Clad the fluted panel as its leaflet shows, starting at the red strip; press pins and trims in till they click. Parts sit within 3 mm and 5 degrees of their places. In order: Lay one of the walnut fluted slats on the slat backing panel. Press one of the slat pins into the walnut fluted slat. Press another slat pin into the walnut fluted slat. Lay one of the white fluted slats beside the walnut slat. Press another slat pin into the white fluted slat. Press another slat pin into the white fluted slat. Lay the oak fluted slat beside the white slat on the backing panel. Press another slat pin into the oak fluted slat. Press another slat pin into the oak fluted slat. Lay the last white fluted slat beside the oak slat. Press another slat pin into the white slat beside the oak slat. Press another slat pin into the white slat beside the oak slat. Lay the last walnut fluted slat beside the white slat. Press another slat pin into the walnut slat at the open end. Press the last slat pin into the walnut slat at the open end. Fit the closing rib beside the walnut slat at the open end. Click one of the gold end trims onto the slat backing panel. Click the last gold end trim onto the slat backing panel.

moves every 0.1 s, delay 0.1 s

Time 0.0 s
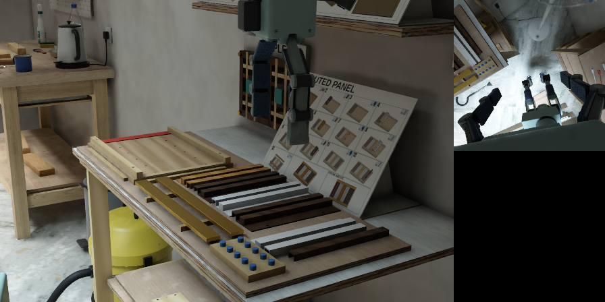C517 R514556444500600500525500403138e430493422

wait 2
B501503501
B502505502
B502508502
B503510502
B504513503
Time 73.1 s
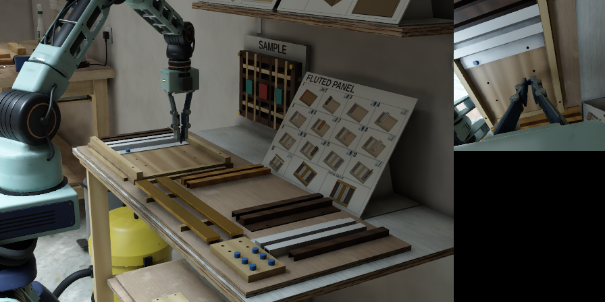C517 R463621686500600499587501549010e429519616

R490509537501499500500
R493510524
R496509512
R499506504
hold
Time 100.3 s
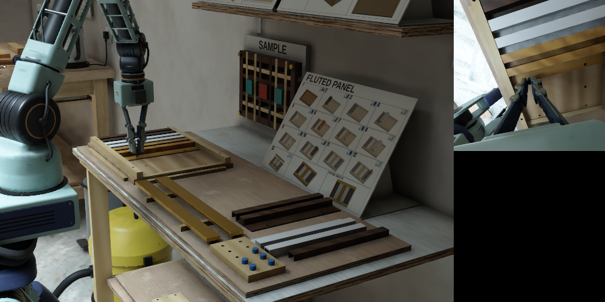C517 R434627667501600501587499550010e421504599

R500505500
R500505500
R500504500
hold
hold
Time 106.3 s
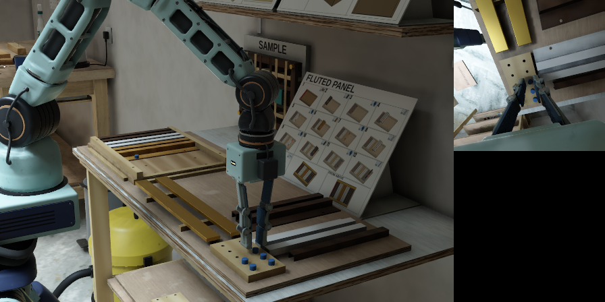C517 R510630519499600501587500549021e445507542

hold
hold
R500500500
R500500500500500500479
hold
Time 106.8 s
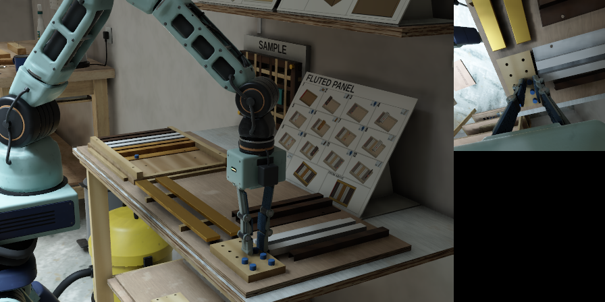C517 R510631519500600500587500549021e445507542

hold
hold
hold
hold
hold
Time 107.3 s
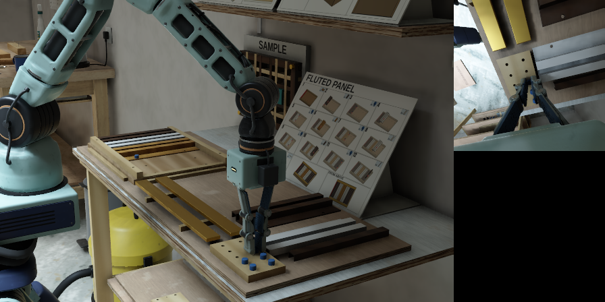C517 R510631519500600500587500549010e445507542

hold
R500497500
R500492500
R500487500
R500484502
R497482512
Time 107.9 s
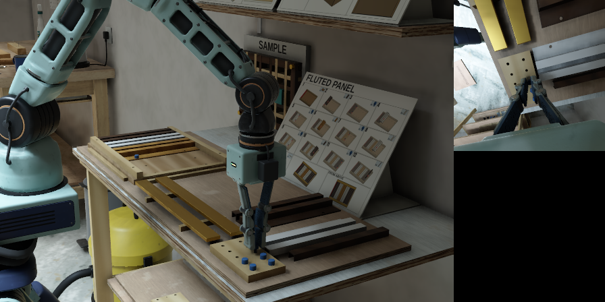C517 R510627519500600500587500549010e443506543

R494482525
R489487540
R487493549
R486497553
R486499554
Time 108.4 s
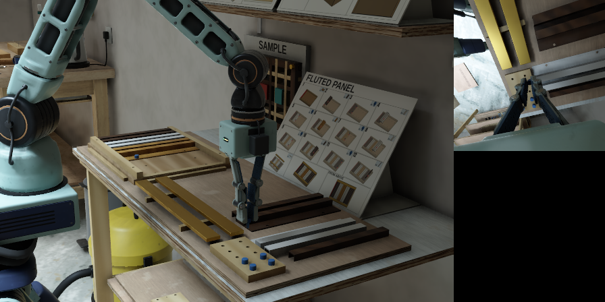C517 R506621535500600500587500549010e436500550

R486500554
R486501553
R486500554
R486500553
R486500554
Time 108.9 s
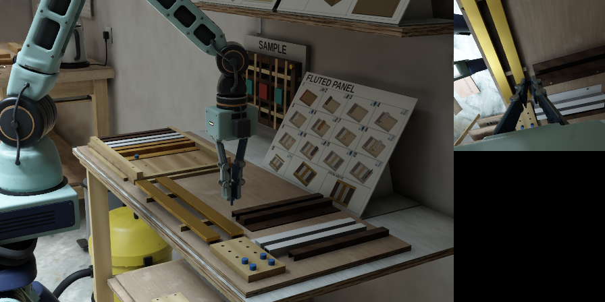C517 R498621567500600500587500549010e429497561

R486500554
R486500554
R486500553
R486500553
R486500554
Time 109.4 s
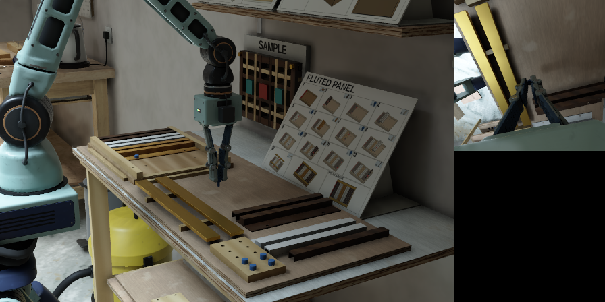C517 R491621593500600500587500549010e427497567

R486500554e501503521
R486500553
R486500553
R486501553
R486501553
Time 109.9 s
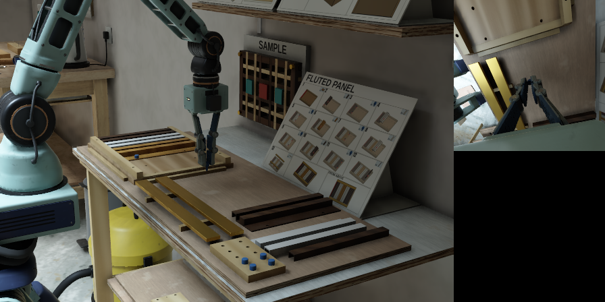C517 R483621625500600500587500549010e429500581

R486500553
R486500553
R486500554
R486500553
R485500554
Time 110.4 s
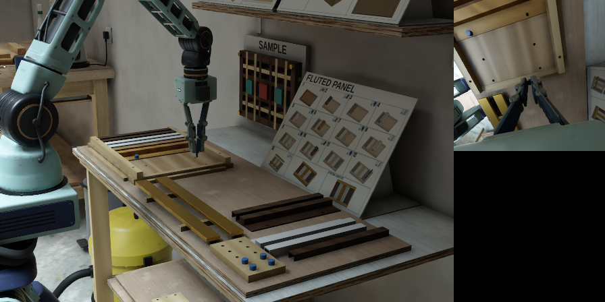C517 R476621654500600500587500549010e432506595

R485501554
R486503552
R488506546
R490509537
R494509524
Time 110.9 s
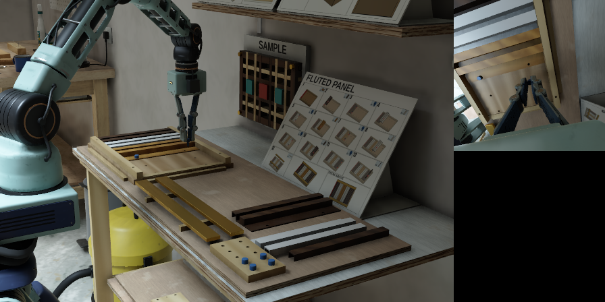C517 R469622681499600500587501549010e433517611

R497509512
R500506504
hold
hold
R500500500
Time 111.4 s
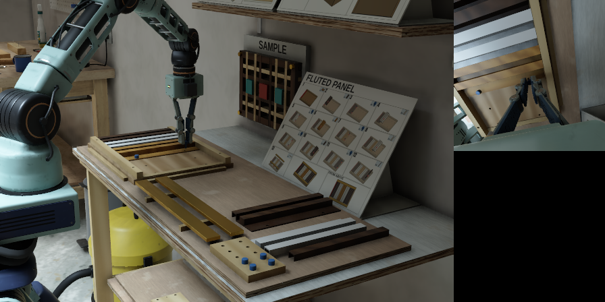C517 R468626686500600501587500549010e433519613

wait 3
R499502500500500499500
R498504500
R498505500
R500505499499499500500
R500505499
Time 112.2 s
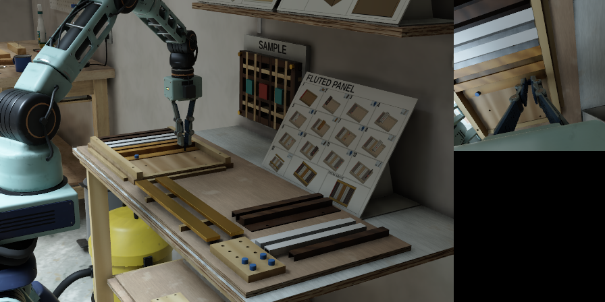C517 R467628685500600500587500550010e433520614

R500505500500500500500
R500504500
hold
R500503500
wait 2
R500507500
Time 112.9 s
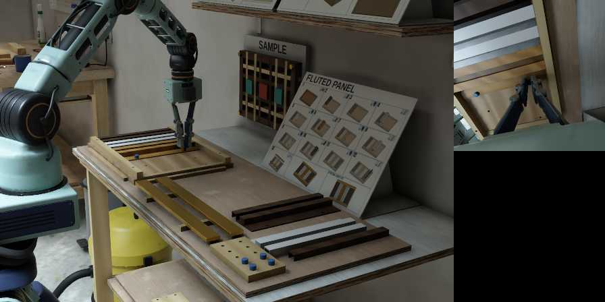C517 R467629685501600500587499550010e433520614

R500511500
R500513500
R500514500
R500512500
R500510500
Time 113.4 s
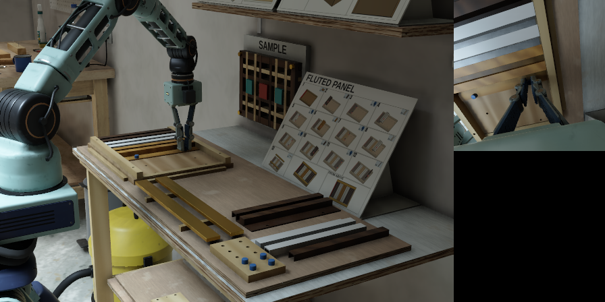C517 R467631685501600500587499550010e434521615

R500504500
R500499500
R500498500
hold
hold
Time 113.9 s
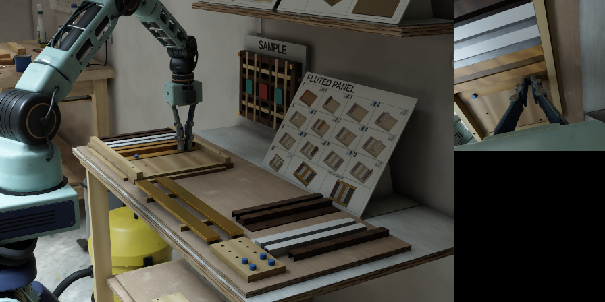C517 R467631685500600500587500550010e434521615

R500498500500500500510
hold
hold
hold
R500496500
R500488499
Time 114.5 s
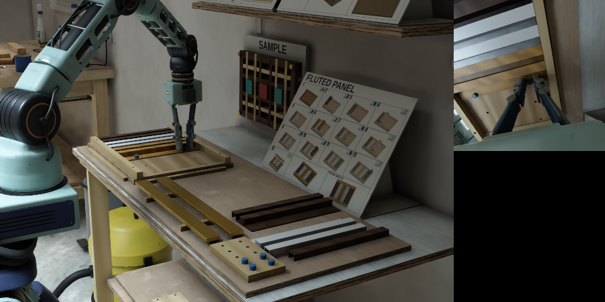C517 R467630685500600500587500550021e433521614

R505482490
R513480474500501500500
R520484460500504500500
R524491453500508500500
R524498451500513501500
